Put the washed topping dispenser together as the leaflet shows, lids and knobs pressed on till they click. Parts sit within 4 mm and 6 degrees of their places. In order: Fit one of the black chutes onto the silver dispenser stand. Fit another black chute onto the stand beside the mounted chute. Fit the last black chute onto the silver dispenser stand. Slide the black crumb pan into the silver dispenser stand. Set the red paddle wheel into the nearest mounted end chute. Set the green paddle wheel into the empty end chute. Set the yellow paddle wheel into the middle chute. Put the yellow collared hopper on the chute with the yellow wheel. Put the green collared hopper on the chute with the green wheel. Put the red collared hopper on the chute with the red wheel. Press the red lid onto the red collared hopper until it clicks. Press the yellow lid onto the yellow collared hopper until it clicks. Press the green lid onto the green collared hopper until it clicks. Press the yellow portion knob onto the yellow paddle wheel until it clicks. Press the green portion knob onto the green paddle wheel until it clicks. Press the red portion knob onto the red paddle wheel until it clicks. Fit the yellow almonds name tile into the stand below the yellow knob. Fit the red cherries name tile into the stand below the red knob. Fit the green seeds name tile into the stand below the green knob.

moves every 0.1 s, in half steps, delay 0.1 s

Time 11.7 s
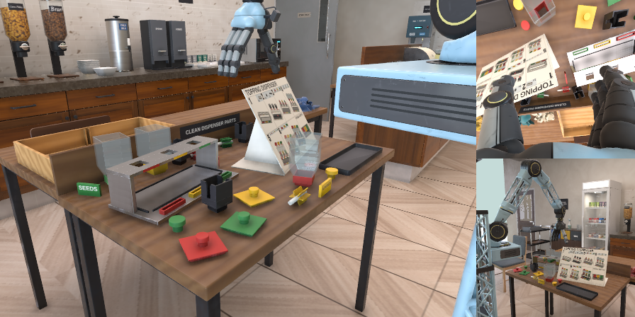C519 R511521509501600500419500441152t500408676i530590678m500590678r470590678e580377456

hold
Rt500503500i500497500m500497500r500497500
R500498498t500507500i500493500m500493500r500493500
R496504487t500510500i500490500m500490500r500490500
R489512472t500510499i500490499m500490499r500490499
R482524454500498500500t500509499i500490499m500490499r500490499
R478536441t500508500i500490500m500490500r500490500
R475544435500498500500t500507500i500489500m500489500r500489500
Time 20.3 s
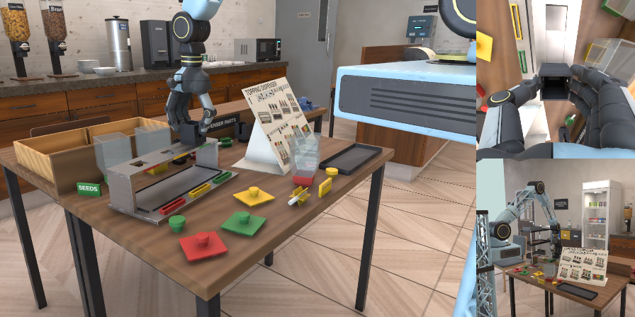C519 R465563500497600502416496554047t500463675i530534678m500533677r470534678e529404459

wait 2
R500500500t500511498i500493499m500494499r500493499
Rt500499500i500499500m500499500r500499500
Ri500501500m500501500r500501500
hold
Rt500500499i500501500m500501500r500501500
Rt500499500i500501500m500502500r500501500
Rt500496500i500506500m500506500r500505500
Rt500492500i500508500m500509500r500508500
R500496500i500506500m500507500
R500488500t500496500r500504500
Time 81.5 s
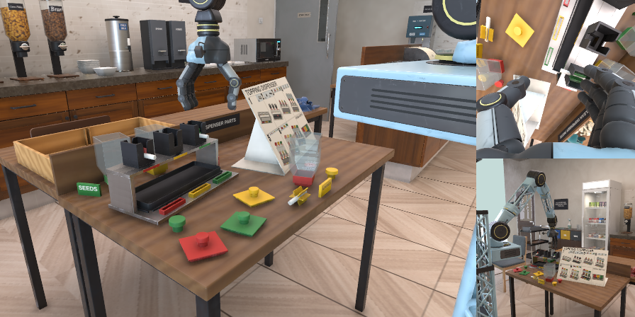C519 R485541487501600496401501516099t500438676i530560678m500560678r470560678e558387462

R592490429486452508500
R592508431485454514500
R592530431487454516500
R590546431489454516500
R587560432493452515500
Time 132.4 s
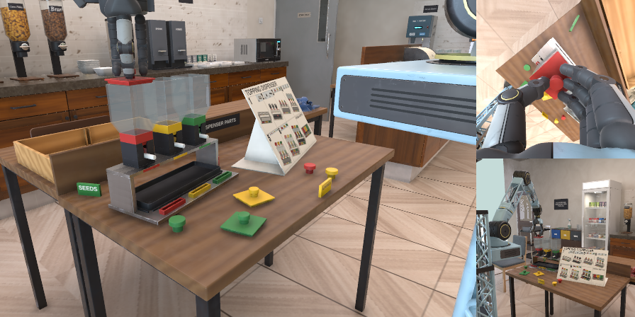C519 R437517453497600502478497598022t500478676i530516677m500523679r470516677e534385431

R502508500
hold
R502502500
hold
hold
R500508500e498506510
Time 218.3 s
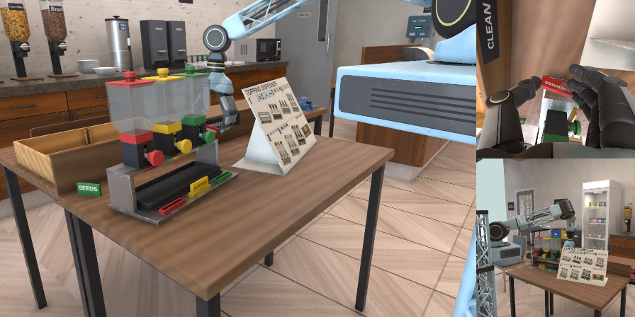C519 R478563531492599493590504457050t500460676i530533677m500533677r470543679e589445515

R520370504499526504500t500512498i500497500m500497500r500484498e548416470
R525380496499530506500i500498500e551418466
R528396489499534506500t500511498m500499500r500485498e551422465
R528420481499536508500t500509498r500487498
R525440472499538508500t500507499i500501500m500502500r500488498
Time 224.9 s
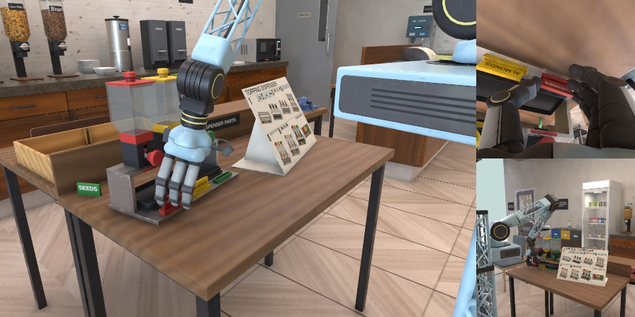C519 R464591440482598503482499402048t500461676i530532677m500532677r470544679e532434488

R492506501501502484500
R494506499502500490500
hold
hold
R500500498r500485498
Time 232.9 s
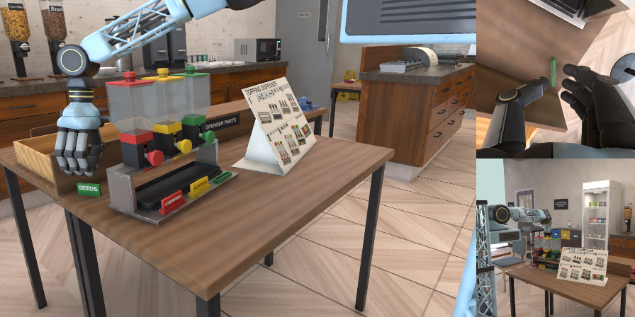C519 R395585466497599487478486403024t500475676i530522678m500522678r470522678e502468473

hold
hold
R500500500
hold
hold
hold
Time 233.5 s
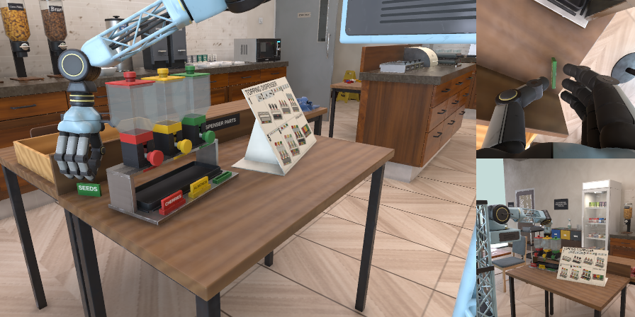C519 R395586466497599487478487403024t500475676i530522678m500522678r470522678e502468473

R500508500
R498518498500498500500
R498532498
R498538498t500502500i500499500m500499500r500499500
R500534500t500505500i500496500m500496500r500496500
R500526500
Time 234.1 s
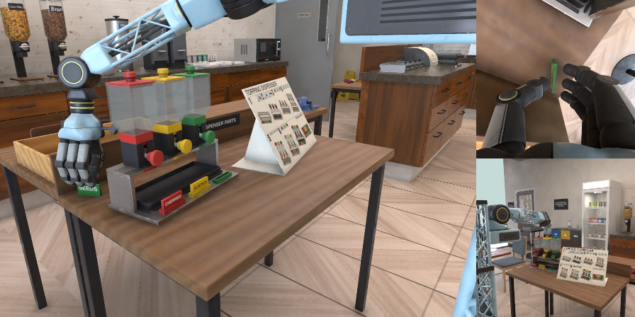C519 R395592466497599487479486403023t500476676i530522678m500522678r470522678e501474470

R500518500t500505500i500496500m500496500r500496500
R500510500t500505500i500496500m500496500r500496500
R500504500t500505500i500496500m500496500r500496500
Rt500505500i500496500m500496500r500496500
Rt500505500i500496500m500496500r500496500
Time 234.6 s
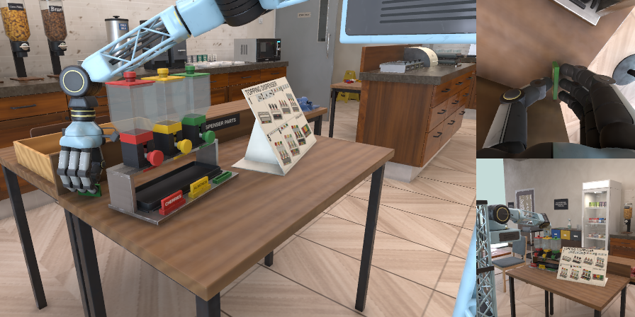C519 R395596466497599487479486403009t500483676i530515678m500516678r470516678e500476469

Rt500505500i500496500m500496500r500496500
Rt500499500i500499500m500495500r500499500
Rt500506497i500498499m500498499r500498499
Rt500518492i500492497m500492497r500492497
R500492500t500528485i500487494m500488494r500487494
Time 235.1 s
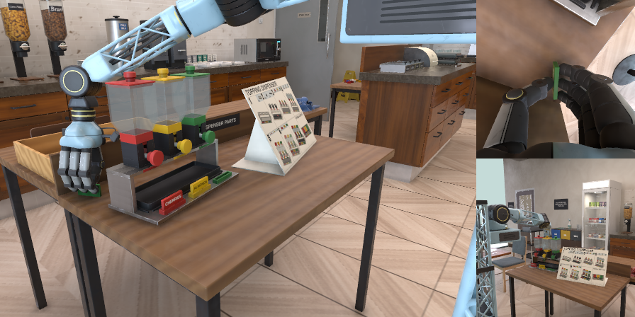C519 R395596466497599487479487403005t500485676i530513678m500513678r470513678e500476469

R502478502t500530483i500485493m500485493r500485493
R504454509500504500500i500484494m500484493r500484494
R507430516500510500500t500528484e518446534
R512400523500518498500r500485494e529426544
R517380528500524498500i500485493
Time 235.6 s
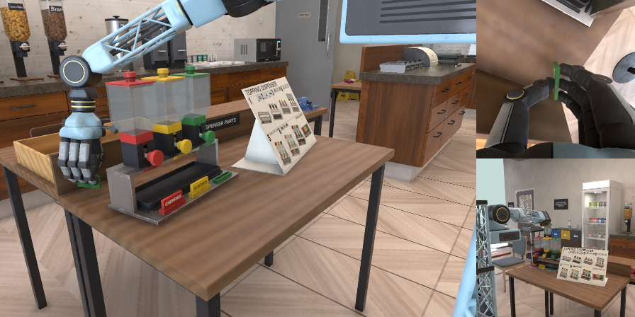C519 R396585468496599487474487404002t500488675i530512678m500512678r470513678e504465475

R523372531500528498500
R527372529500530498500
R530374526500532498500e541398534
R532376524500532498500e544400528
R537378519500532498500e545400522
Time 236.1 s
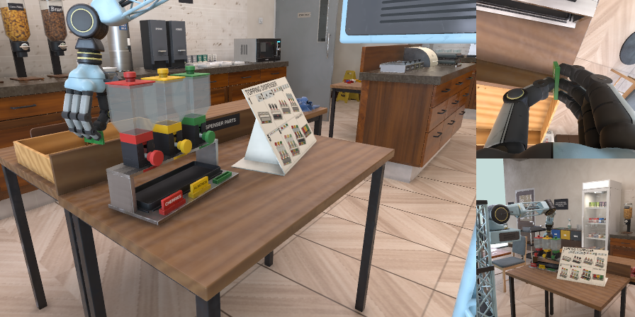C519 R402554475494599490450488414002t500488675i530512677m500512678r470513678e514438485

R540380515500534498500e550398517
R547386509500534498500
R552392505500536498500
R558402496500536498500
R563412487498538498500e559404498
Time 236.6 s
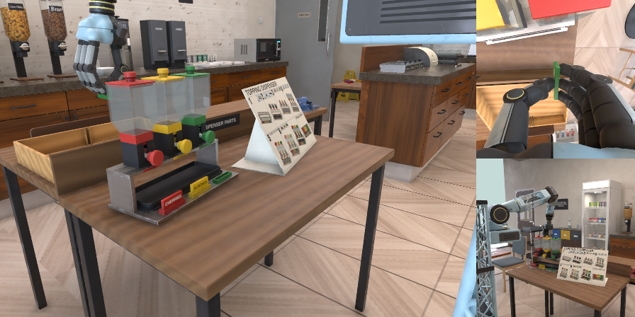C519 R412528478492599494429490430002t500488675i530512677m500512678r470513678e525416488

R571424476498538498500e564408495
R579436469498538500500
R584450460500536500500
R587464455500536500500
R592480450498536500500
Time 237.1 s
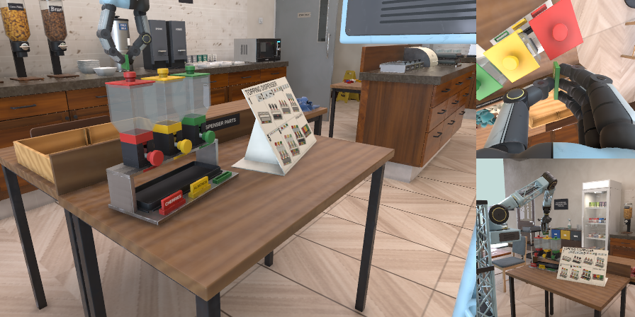C519 R432508471489599498409489460002t500488675i530512677m500512678r470513678e544385483

R595496446498536502500e553422463
R598512440498536502500e544432459
R598528439498534500500e531440455
R596548442498532500500e515450452
R589564445498530502500e498462453
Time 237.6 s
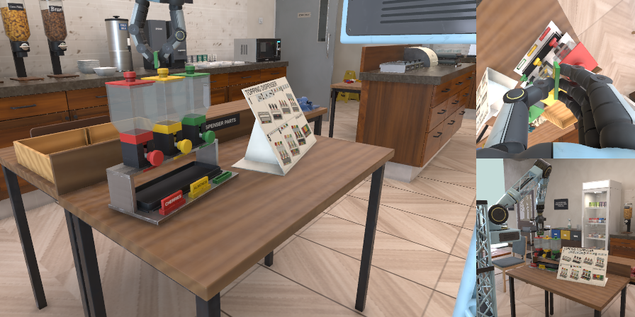C519 R457511457487599501401487490002t500488675i530512677m500512678r470513678e554368471

R584584452498526502500e475480457
R574594461498524502500e455494459
R560596472498518500500e440508463
R546590480500514500500e436520470
R537584486500510500500e438530483
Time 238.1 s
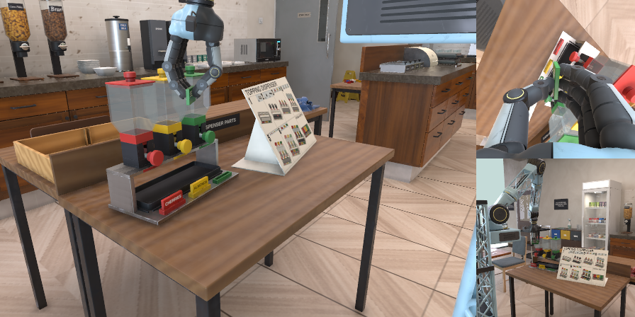C519 R476533447486599502402486511002t500488675i530512677m500512678r470513678e542366461

R530576489500508500500e438530481
R524570492500508500500e434528470
R518564493500506500500e435528464
R515558495500504500500e448534483
R516562499500504500500
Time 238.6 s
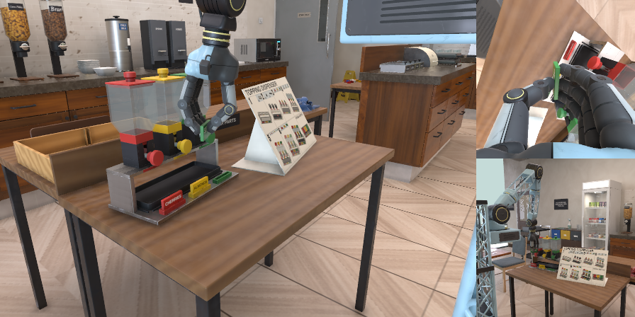C519 R482551444486599503403486518002t500488675i530512677m500512678r470513678e527375455

R516572501500504500500e476572563
R514584501500504502500e473586568
R511590498500504502500e473596568
R509596496e479608573
R506594499e486612575
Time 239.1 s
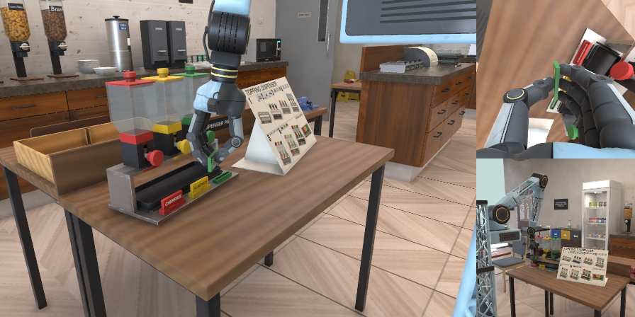C519 R485572444486599503403485521002t500488675i530512677m500512678r470513678e520396471

R506588503500502500500e489604561
R502572500e492586545
R504550499t500528485m500484493r500484493e497560530
R502528500e501536518
Re503516509
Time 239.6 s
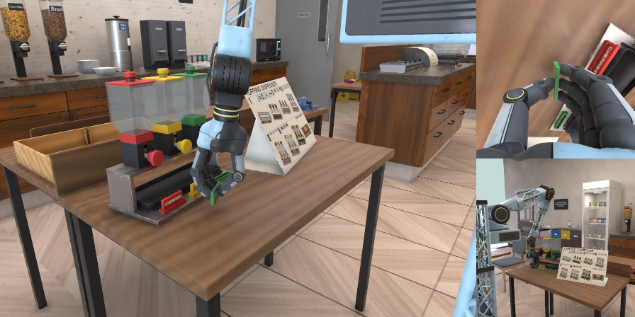C519 R486590444486599503403486522002t500488675i530512677m500512678r470513677e518415481

R500502500
hold
hold
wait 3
R500506500
R500510500
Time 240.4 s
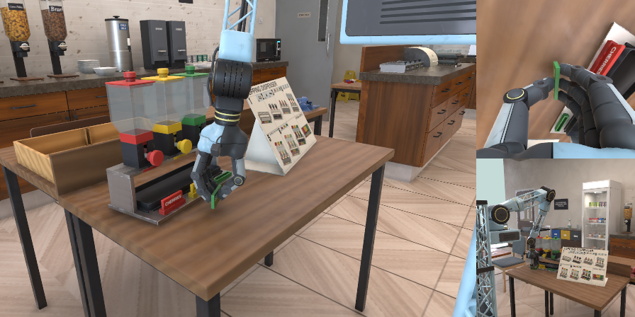C519 R486591444486599503404485522002t500488675i530512677m500512678r470513677e518416481

R500516500500500498500e485510491
R500516500
R498516500502500498500
R500512500
hold
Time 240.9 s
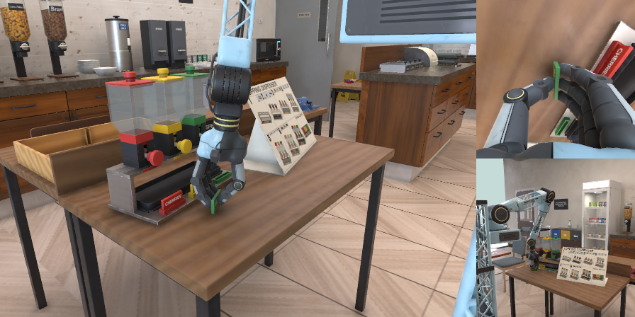C519 R486595444487599504403486522002t500488675i530512677m500512678r470513677e515420480

R500502500
hold
hold
hold
R502500498t500521490i500489496m500488495r500488495
R502502500t500507497i500496499m500496499r500496499
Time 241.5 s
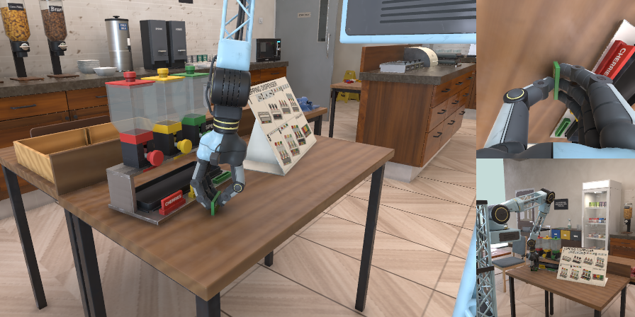C519 R486595444487599504403486522002t500487675i530512677m500512678r470513677e515420481

R500502500t500499500i500501500m500501500r500501500
hold
Rm500501500r500501500
Rt500500499i500501500r500501500
Rt500498500i500503500m500503500r500503500
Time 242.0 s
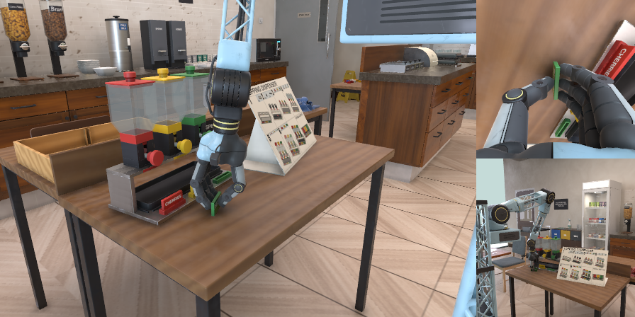C519 R486596444487599504403486522006t500485676i530514678m500514678r470515678e515420481

Rt500492500i500507500m500507500r500507500
Rt500491500m500507500
Rt500494500i500504500m500504500r500503500
hold
R500492500
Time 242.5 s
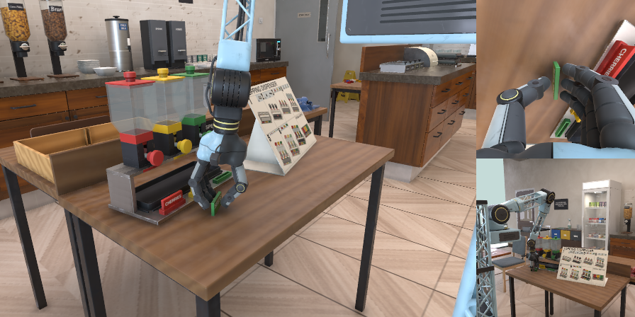C519 R486596444487599504403486522020t500477676i530521678m500521678r470521678e515420481

R500482500t500498500i500502500m500502500r500502500
R502464500t500494500i500506500m500505500r500506500
R502450500500498498500t500491500i500509500m500508500r500509500
R502438500509490496500t500489500i500511500m500511500r500511500e482418432
R504434501516484491500t500488500i500511500m500512500r500511500e464408396
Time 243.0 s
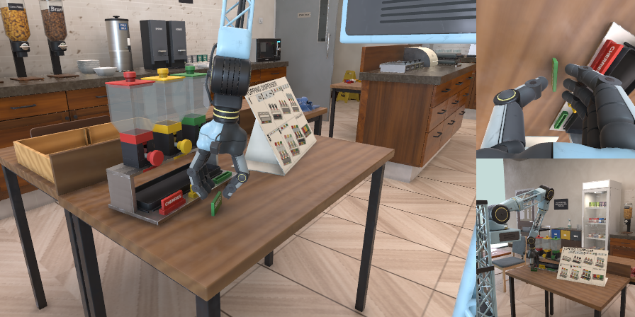C519 R487586445488599506403487519035t500470676i530529678m500528678r470528678e515409475

R502450498516482489500t500488500i500511500m500512500r500512500e462426398
R502470502512486490500t500488500i500512500m500512500r500512500e469454421
R503488505507492495500t500488500i500512500m500512500r500512500e480480454
Rt500487500i500512500m500512500r500512500e490492478
Rt500489500i500510500m500510500r500510500
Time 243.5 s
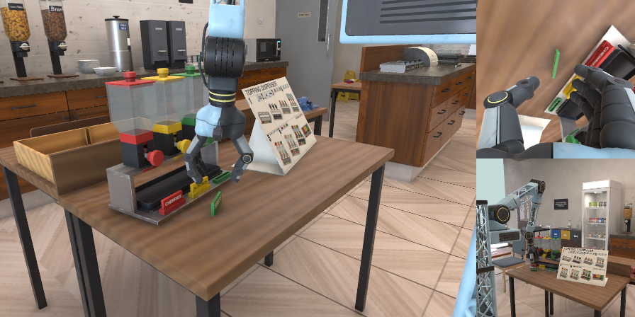C519 R487578445492599514401491508070t500453676i530546678m500546678r470546678e510398459

Rt500492500i500507500
hold
B499500500
R500500500 B492500500
B478500500
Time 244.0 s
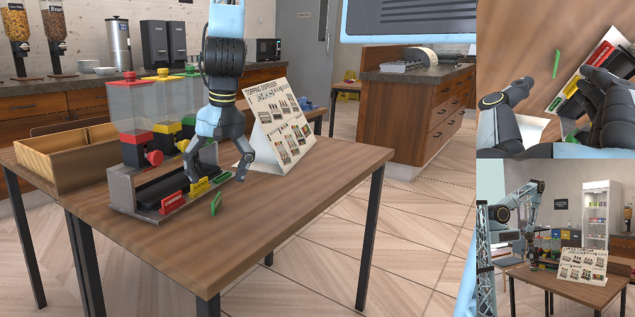C519 R488579444492599514401491508083t500446676i530552678m500552678r470552678e510398458

B463500500
B450500501
B442500501
B438500501
B440500500
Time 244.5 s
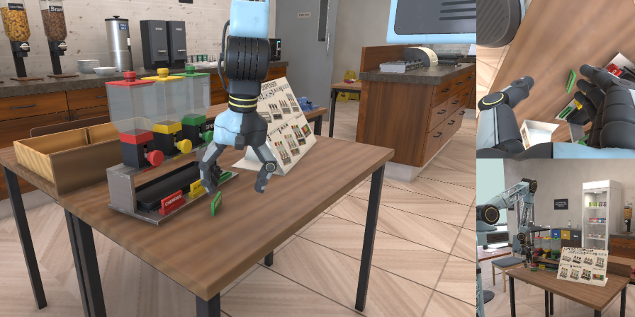C519 R502579424492599514401491508083t500446676i530552678m500552678r470552678e525398438

B446500500
B456500500
B470500500
hold
hold
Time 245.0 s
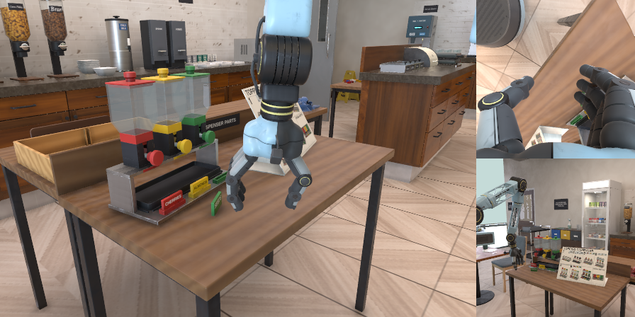C519 R514578408492599514401491508083t500446676i530552678m500552678r470552678e536398423

hold
hold
hold
hold
hold
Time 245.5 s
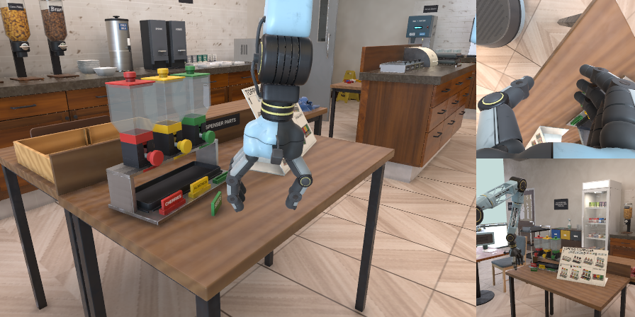C519 R514579409492599514401491508083t500446676i530552678m500552678r470552678e536398423

R500492502505494497500
R501484504509486494500
R496474511517472487500e479472435
R494470523522460482500e480470429
R485464538520450481500e485468426
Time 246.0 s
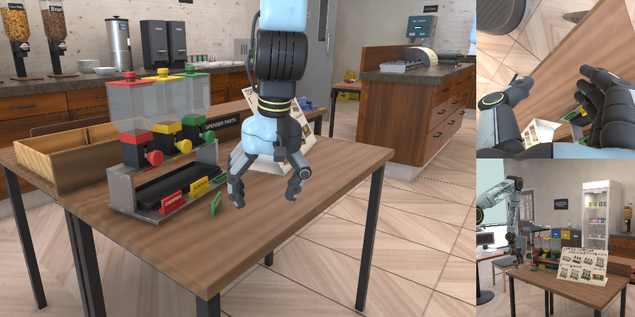C519 R513574412497597522401499490083t500446676i530552678m500552678r470552678e533393412

R477464547515446482500
R467466557509444485500
R462472562504444489500
R460480564499444494500
R456486561494448497500
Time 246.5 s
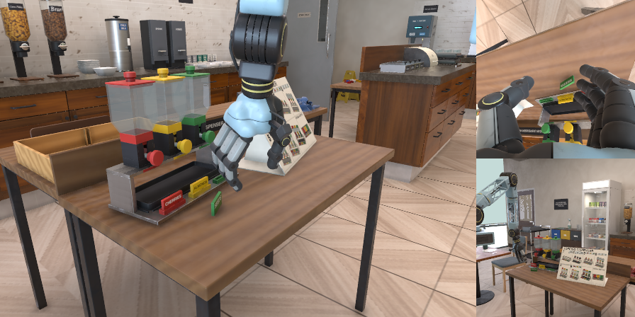C519 R505566426495596527417511445083t500446676i530552678m500552678r470552678e534387404

R459494558492450499500
R459502549494454501500
R464510542494458501500e513518551
R465518534493462503500e523526575
R467524535491464503500
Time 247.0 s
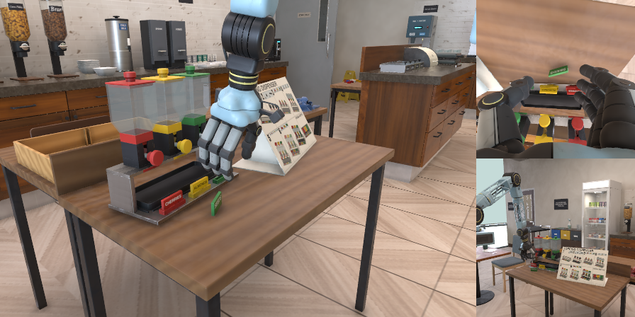C519 R495568437487598517445507417083t500446676i530552678m500552678r470552678e537390415

R468532531491464504500
R465544526491462504500
R467554525491462504500
R474558520493470505500
R481556513495478505500
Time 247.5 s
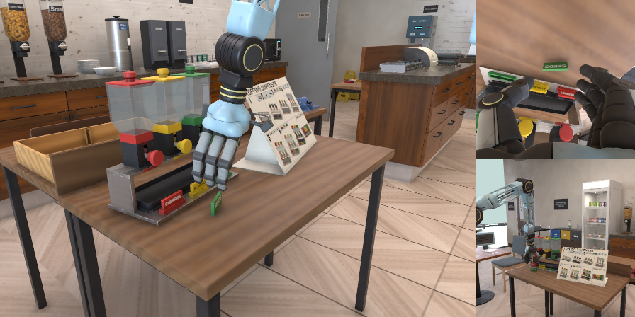C519 R488580444481598505472500404083t500446676i530552678m500552678r470552678e546405441

R489546502497486504500
R496532501
R500514502
hold
hold
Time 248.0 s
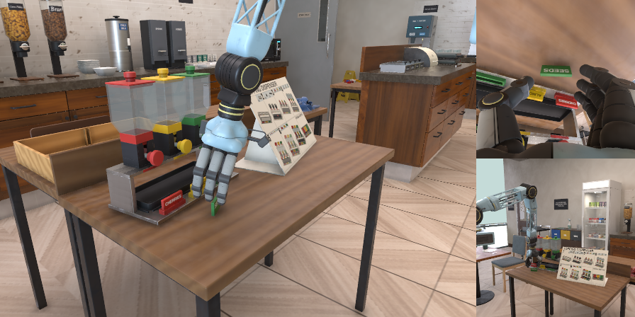C519 R486587444480598503478498402083t500446676i530552678m500552678r470552678e545412443

hold
hold
hold
R502510498
R502522498500498502500
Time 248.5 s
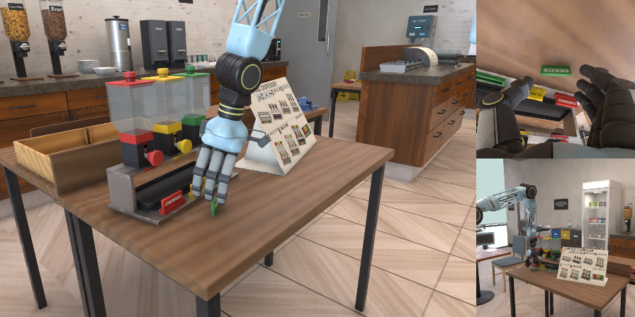C519 R486587444480598503478498402083t500446676i530552678m500552678r470552678e544412443

R500532498
R498534498t500502500i500498500m500498500r500498500
R500528500t500505500i500495500m500495500r500495500e483522493
R502518502500500500500t500509500i500491500m500491500r500491500e494516501
R501508504t500511500i500489500m500489500r500489500
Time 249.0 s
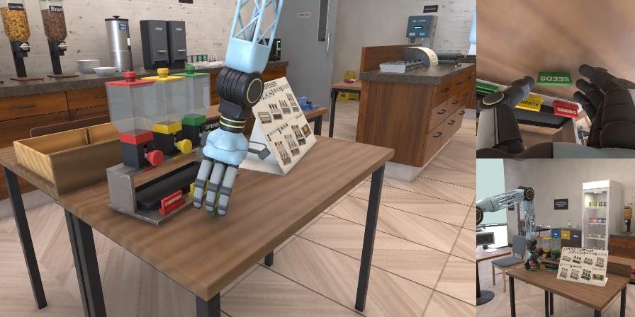C519 R487595444479598502479498402075t500449676i530548678m500548678r470548678e537417438

Rt500503500i500498500m500499500r500498500
Rt500513498i500494499m500494499r500494499
Rt500524495i500489498m500487498r500489498
Rt500532491i500484497m500481496r500484497
Rt500526493i500489498r500489498
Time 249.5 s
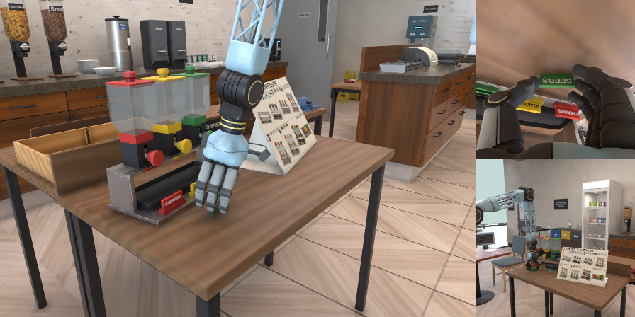C519 R486595444479598502479498402064t500462675i530534676m500549678r470534676e537417438

R500498500t500521495i500491499m500476497r500491499
R500490500t500512498i500498501m500476498r500498501e509494508
R502482502t500506500i500503502m500479499r500503502
R501472518500502502500t500502500i500507502m500481499r500507502
R501464539501504504500t500501500i500507501m500483499r500507501e537476529
